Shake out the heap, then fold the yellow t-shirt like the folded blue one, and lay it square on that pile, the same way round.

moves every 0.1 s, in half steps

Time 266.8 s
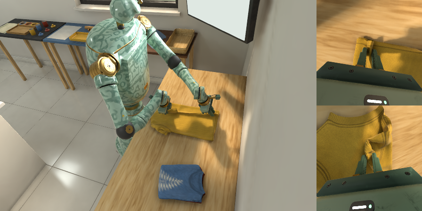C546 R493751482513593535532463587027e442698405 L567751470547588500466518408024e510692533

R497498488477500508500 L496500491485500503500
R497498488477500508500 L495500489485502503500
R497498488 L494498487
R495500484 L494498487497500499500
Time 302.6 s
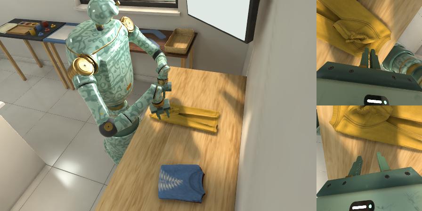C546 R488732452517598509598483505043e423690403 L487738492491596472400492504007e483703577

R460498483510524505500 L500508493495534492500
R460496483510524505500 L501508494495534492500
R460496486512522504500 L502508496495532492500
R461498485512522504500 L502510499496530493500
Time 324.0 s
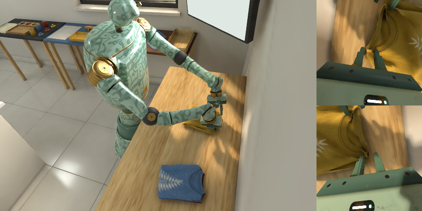C546 R564750438534592517588475460028e474690417 L575749466515592464407525526028e520689540

R528498491496502491500 L526498493498496489500
R523498492496504491500 L524498494496496491500
R517496494498504489500 L519498497496498491500
R509490496498502489500 L511492502496498491500
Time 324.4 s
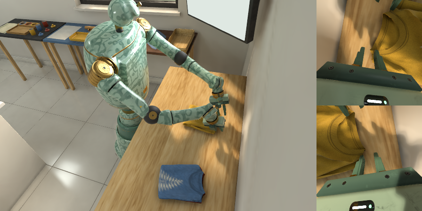C546 R569749436541590515585468458028e475689419 L580749464522590463408532524028e520688538

R501482494497502492504 L505482504497498492503
R496468493497502495500 L502470506498498494500
R493456493497502495500 L498458508498498494500
R490454492498502494500 L498454511497498495500
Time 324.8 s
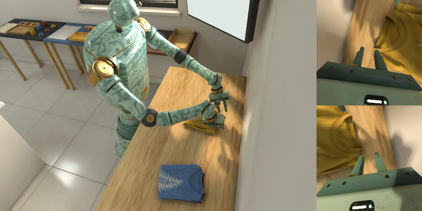C546 R568741435545588512583463458032e472689415 L580741466527588461410537521031e521689544

R490456492498502494500 L496456512497498495500
R488462493 L494464513
R483470496498500501500 L490472518502500499503
R476476499 L482476524503500501500
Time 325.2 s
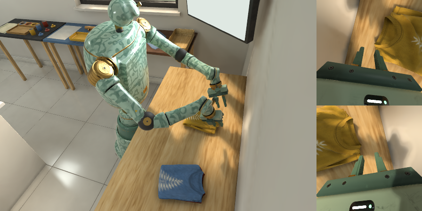C546 R565734434547588510582461458032e469689410 L579734470529588462410539521034e522690550

R468478502499498503500 L476478530504500502500
R458480506498498504500 L468480535
R453484509498500504500 L463484538504502502500
R448486512 L458486542
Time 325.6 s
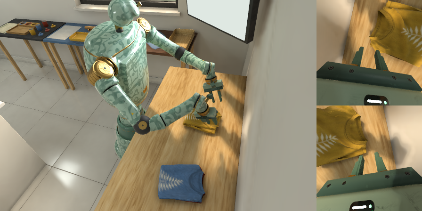C546 R556730435545589510583462458032e464690405 L572730477528589463410538522034e521692559

R444488513499498503500 L454488547504500502500
R456494510 L464492536
R479498504499500503500
L497502502
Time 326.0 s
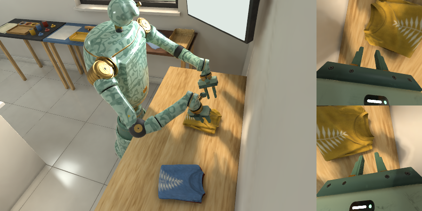C546 R548729436544589509583463459032e459691401 L566729483528589465410537522034e520693567

hold
R501500502500500500503
R491502508 L488502500500502500500
R479508516500498500500 L476506499500504500503
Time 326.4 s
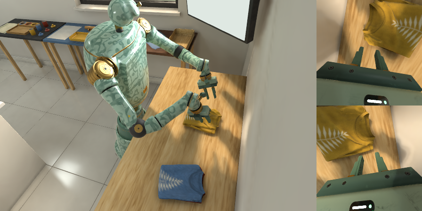C546 R547729437544589509584463459035e459692401 L564729483527589464410537523034e520694567

R473512520499498498500 L467510500501504497500
R469512522497498499503 L465512501501504497503
R470512524 L465512501
R472514523499498498500 L465512501499504498500
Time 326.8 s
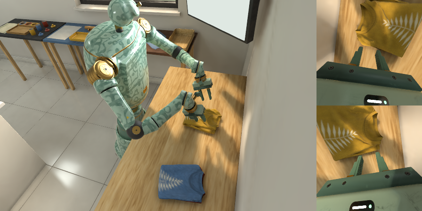C546 R542732442544589509584463461038e455694401 L558732483528589464411538525038e517696570

R472514523 L464512500501504497500
R470514524499498498504 L462512501501504497503
R471512521 L465510501501504497500
R469512522497500499500 L465512501502504499500
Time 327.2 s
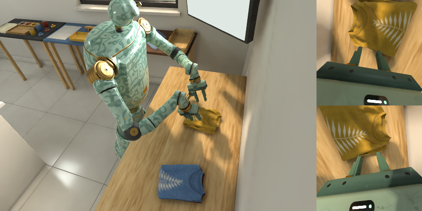C546 R535735447545589508584461462042e451697401 L549735484528589463413540529041e514699572

R470512524497500499500 L464512500502504499500
R472514523499498498503 L464512500499504498504
R472512523499498498500 L465512501499504498500
R469514522497498499500 L463512502501504497500
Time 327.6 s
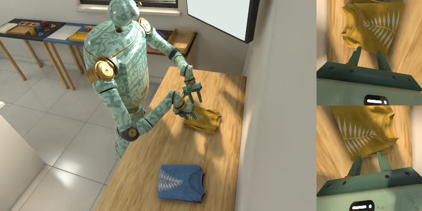C546 R529738452546588507584459463045e448700402 L541738484528588463414541531045e511701574

R472512523 L462512501501504497500
R472512523499498498503 L464512500499504498503
R470514524 L465512501500504500500
R469514522499498498500 L465512501502504499500
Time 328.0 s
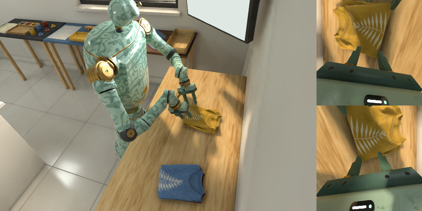C546 R522741457547588507584458465048e445703404 L534740484528588462416542534048e508704575

R479508516 L474508500
hold
R498500501
R500500500 L500500500
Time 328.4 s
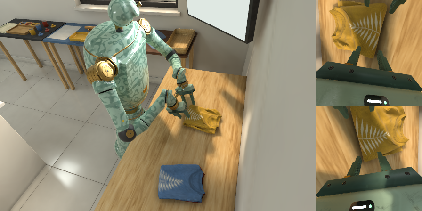C546 R520742459547588507584458465048e443704405 L531741484529588462416542535048e506705576

hold
R500506500 L502508499499502498500
R503518501500502500500 L504520499
R503526501498504501500 L506526498500502500500
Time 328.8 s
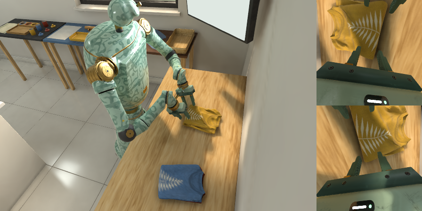C546 R521745459547588506584458464048e443704405 L532744484529588462417543535048e506705576

R501524502 L506524498500502500500
R500520500499502498500 L506520498500504500500
R500518500 L503516498
R500516500500502500500 L502512499
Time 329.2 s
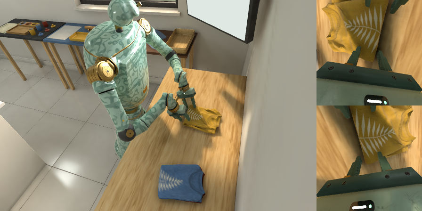C546 R521749459547588505583457464048e442706407 L533749483528588461417542537048e506705576

R502512499 L502512499
R502508499 L502510499
R500508500 L500508500
R500506500 L500506500
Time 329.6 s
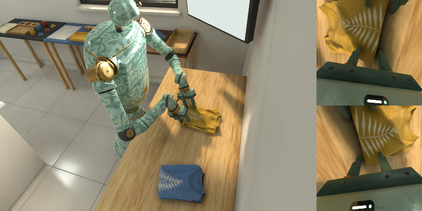C546 R521752459547588505583458463048e442706407 L534751483528588461417542537048e505705575

R501504502
L500502500
hold
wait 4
R501498497
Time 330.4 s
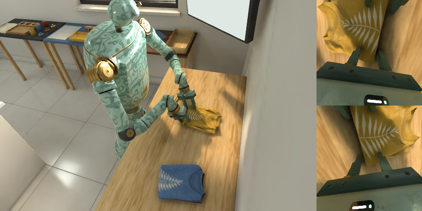C546 R522752459547588505583458463048e442706407 L534751483528588461417543537048e505706575

hold
hold
R500500500500500500497 L500498500500500500497
R500500500501500497500 L502500499499500498500
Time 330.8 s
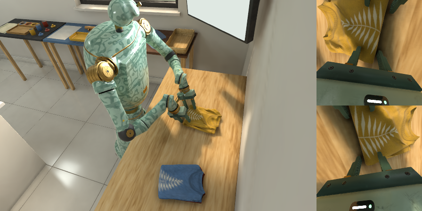C546 R522752458547588505583458463044e442706407 L534751483528588461417542537045e505706575

R502500499498500494497 L502500499497500495496
R502500499497500495500 L502502499498500494500
R503498501497500495497 L503500501498500494497
R503500501498500494500 L503500501497500495500
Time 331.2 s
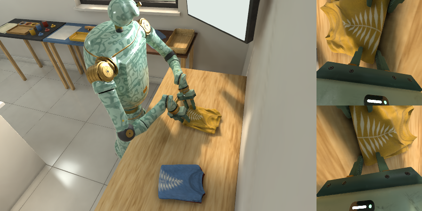C546 R523752458551586503581454464038e441706407 L534752483531586460419546536038e504706576

R503500501498500494496 L504500499497500495497
R502500499496500493500 L503500498498500494500
R503500498497500492497 L502500499497500492497
R503500498498500494500 L502500499496500493500
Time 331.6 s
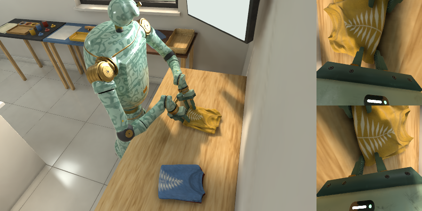C546 R523752458555584502578449465032e440707407 L535752482535584458421551535032e503706577

R502500499497500495497 L504498499497500495496
R503500501497500495500 L504500499498500494500
R504500499498500494497 L502500499498500494497
R503500498498500494500 L502500499498500494500
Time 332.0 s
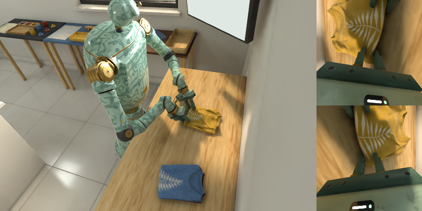C546 R524752458558581500576445466026e439707407 L536752482539581456424555534025e502707577

R503500498496500493496 L502500499496500493497
R502500499496500493500 L502502499496500493500
R502500499498500494497 L503502501498500494496
R502500499498500494500 L504500499498500494500
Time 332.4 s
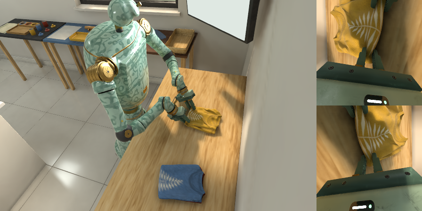C546 R525752458562578498574441467019e438708408 L537752482542578455426559533019e501707578

R502502499498500494496 L503500498497500495497
R504502499498500494500 L502502499497500495500
R503502498497500495497 L503502501497500492496
R502502499496500493500 L504502499497500492500
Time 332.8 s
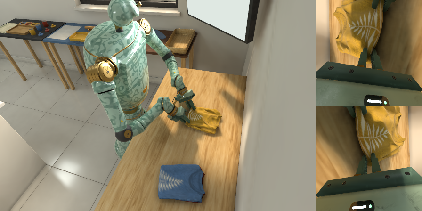C546 R525753457565576497571437468013e438708408 L537752482546575453429563532014e500708579

R502500499496500493496 L503502498498500494496
R503500498498500494500 L502500499498500494500
R503502498498500494500 L503500501497500495500
L503502501
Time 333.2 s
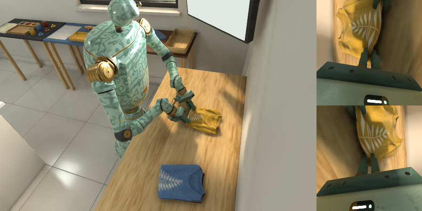C546 R526753457569572496568433469010e437708408 L538753481549572451432567531011e499708579

hold
hold
R500500500500500500495 L500500500500500500495
R500500500500500500495 L500500500500500500495
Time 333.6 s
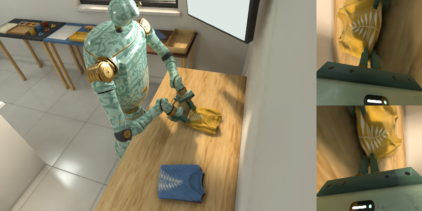C546 R526753457570572495567433470008e437708408 L538753482549572451432567531009e499708580

hold
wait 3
R500490500 L500488500
R500476500 L502474499
R502468499 L502466499
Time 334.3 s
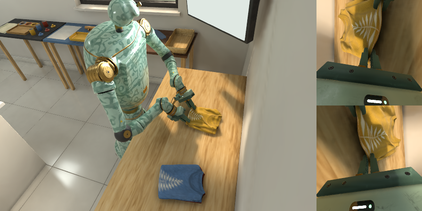C546 R526751457569572496568433470008e437708408 L538750482549572451432567531009e500708580

R502466499 L502466499
R503466498 L503466498
R504466499 L504466499
R504466499 L504466499
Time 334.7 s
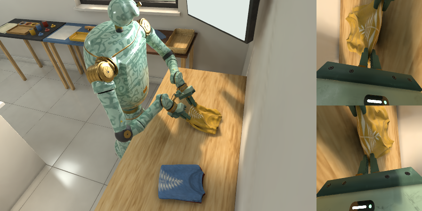C546 R527743457569572496568433470008e438708407 L539743481549572451432567531009e501707580

R503466498 L504466499
R503466498 L505466497
R506466498 L505466497
R508464497 L506464498
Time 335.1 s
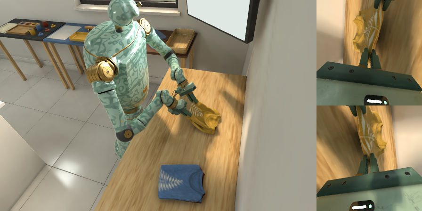C546 R528736456569572496568433470008e440707407 L540735481549572451432567531009e503706579

R508464497 L508464497499500498500
R511462498499500498500 L511462495
R512464497 L513462494501500497500
R513462494499500498500 L514462496
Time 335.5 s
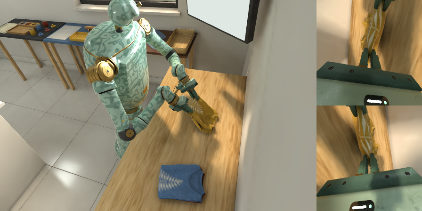C546 R530728456570572495567432470008e443706407 L542727480550571451433568530009e506704577

R514462493498500497500 L516462495499500498500
R514462496 L516462495
R514462496 L514462493499498498500
R513464494499502498500 L511464495
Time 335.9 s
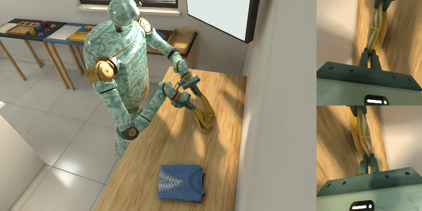C546 R533721454571571495566431471008e447704408 L545720479551571451434569530009e510702574

R513464494 L511464495498500497500
R509464496498500497500e517486494 L509466496498500497500
R509464496497498495500e516486492 L509464496499500496500
R508466495498498494500 L507464496499498496500
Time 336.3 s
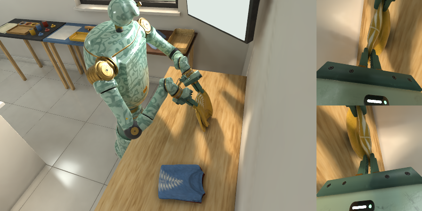C546 R536712453572569494565429471008e451702407 L548712478552569450435570529009e512700572

R507466496 L507466496497498495500
R507466496498500497500 L507466496497498495500
R507466496497498495500 L507466496499500496500
R507466496497498495500 L505466497499500496500
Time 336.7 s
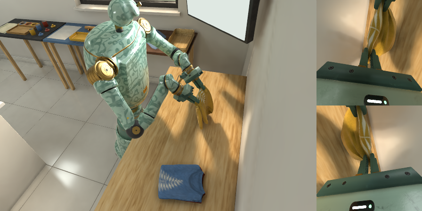C546 R538705452575566494563427473008e453700407 L549704477555567450437573528009e515699570

R506466494 L505466497497498495500
R507468496499500496500 L505468497497498495500
R505468497498498494500 L505468497
R504468495498498494500 L504468495499498496500
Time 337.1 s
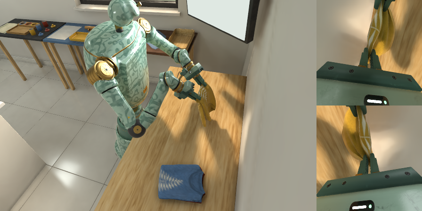C546 R539699451576564494561425474008e456698406 L550698476557564449439575526009e517697567

R504470495497500495500 L502472496498498494500
R502482499 L501482497
hold
hold
